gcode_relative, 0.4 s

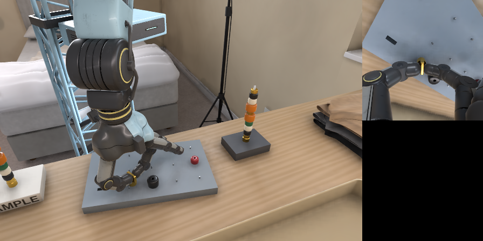R 582 -306 44, -1 7 -100, 2 100 7, 3, tips 0 -15 158, 30 124 157, 0 11 161, -30 124 157. Camera 929 -522 466, -56 61 -56, 75 66 -2

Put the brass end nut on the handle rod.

G91 G1 X8.3 Y19.0 Z53.0 A-0.2 B0.0 C-8.6 S0.0
M100 (thumb) 0.0 4.4 -1.2
M100 (index) 0.0 -10.1 7.8
M100 (middle) 0.0 -5.5 -2.9
M100 (ring) 0.0 -10.1 7.8
